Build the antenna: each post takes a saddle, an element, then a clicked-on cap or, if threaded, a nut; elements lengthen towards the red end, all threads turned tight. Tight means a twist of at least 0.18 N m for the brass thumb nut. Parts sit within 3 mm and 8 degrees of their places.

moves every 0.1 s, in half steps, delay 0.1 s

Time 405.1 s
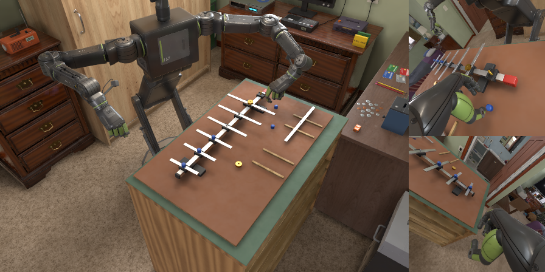C543 R410726493499600502575502434015t518526607i517568607m506543574r490540566l479539560e334679556 L585747574499600501594501533036t515478624i524428625m507428625r490460566l478461560e578683642

L507502503498492498500
hold
L498498502500500500500
hold
L500500502t500496500i500504500m500505500
L500512502
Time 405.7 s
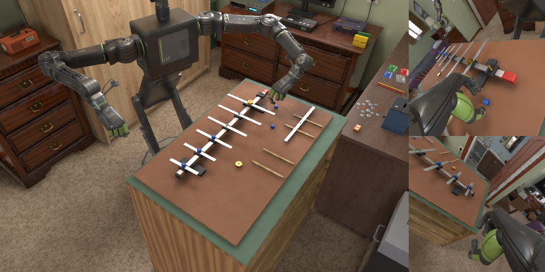C543 R410726493499600502575502434015t518526607i517568607m506543574r490540566l479539560e334679556 L587748574500600501592500538034t515478624i524429625m507429625r490460566l478461560e578684643

L498524502t500496500i500504500m500505500
L498530500t500497500i500504500m500505500
L500530500t500497500i500504500m500505500e499508492
L498524502t500497500i500504500m500505500e499502494
L498516502t500497500i500504500m500505500
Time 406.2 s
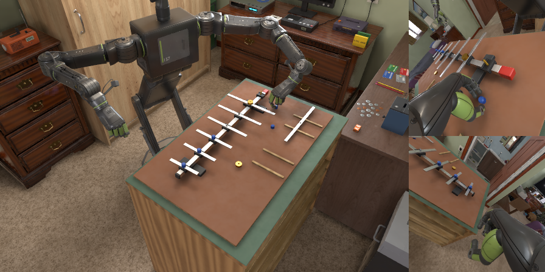C543 R410726493499600502575502434015t518526607i517568607m506543574r490540566l479539560e334679556 L586756574499600501592500538021t515472624i524435625m507437625r490460566l478461560e578686641

L498510502t500496500i500504500m500505500
Lt500496500i500504500m500505500
L500498502500498500500t500502500i500504500m500506500
L500498502i500504500m500501499
Li499504500m500500499
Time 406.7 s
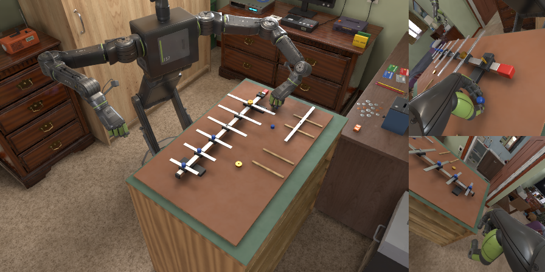C543 R410726493499600502575502434015t518526607i517568607m506543574r490540566l479539560e334679556 L586757574499600501592500539014t515472624i524441625m507444626r490460566l478461560e578687641

Li499504500
L498496502500502500500i500505500
L498494502t500496500i500501500m500501500
L500490502t501490498i499502499m499503499r500500498l501500498
L498482500t501491498i499501499r500500497
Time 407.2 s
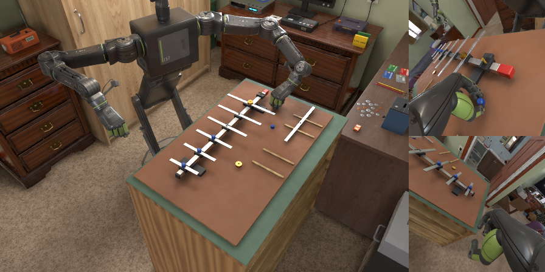C543 R410726493499600502575502434015t518526607i517568607m506543574r490540566l479539560e334679556 L586757574499600501592500538013t515471624i524443626m506444625r490460565l479461559e578686641

L485468495500494500500i499504498m500503499l501500497
L469454485500486500500t501493499i499506498m500504499r500500497
L444442472500474500500t501491498i499507497r500500497l501500497
L424438461500466500500t501490498i499507498m500504498r500500497
Re502500500 L408444452498460500500i499506498r500500497l500500498e500468520
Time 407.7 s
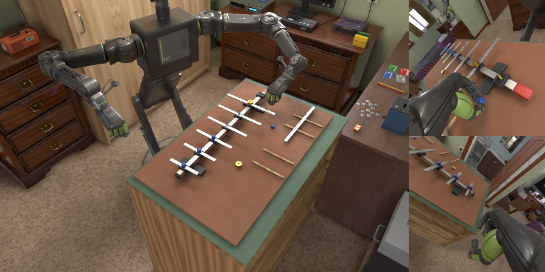C543 R410726493499600502575502434015t518526607i517568607m506543574r490540566l479539560e334679556 L575744568500600501584500554011t515470624i524444625m506445625r490460561l479461555e578681647

L401456447498454500500r500499497l500500498e499470508
L394466444500450500500t501489497l500499498e499470494
L392474444500452500500t501487496m499504498r499499498e497464474
L397480446498454502500t501486496i498507497m499505498l500499499
L408484452498458502500t501486496i498508497r499499499l500499499
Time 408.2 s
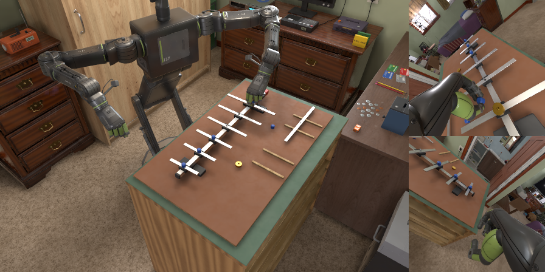C543 R410726493499600502575502434015t518526607i517568607m506543574r490540566l479539560e334679556 L547736552500600501553499585010t515469624i524444625m506445625r490459557l479460552e577672642

L433488466500468502500
L458492481500480502500t502488497i498507498m500504498r500499499l500499499
L482496493498490500500t502491498i498506498m500503499r500499499
hold
Lr500499499
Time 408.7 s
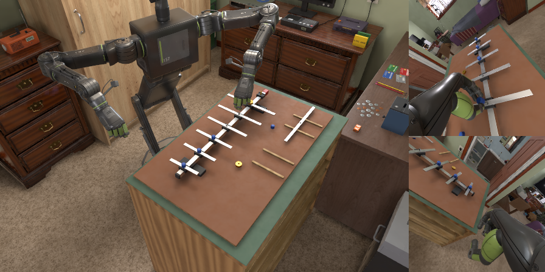C543 R410726492499600502575502434015t518526607i517568607m506543574r490540566l479539560e334679556 L536734546500600501538500592011t515470624i524444626m506445625r490458556l478458551e576667635

Lt501490497
hold
L500502500
L500508500
L500518500
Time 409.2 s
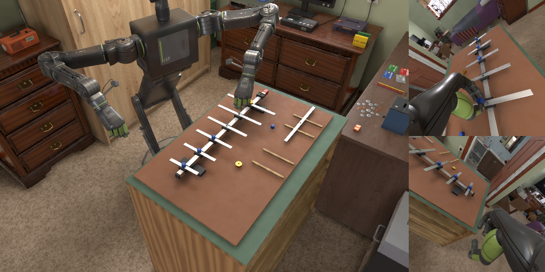C543 R410726492499600502575502434015t518526607i517568607m506543574r490540566l479539560e334679556 L536735546500600500538500592010t515470624i524444625m506445625r490457556l478458551e576667634

L500526500
L500528500e500508490
L500526502e501506492
Re498504498 L500518502500500500500e499502492
L500512502e499504494
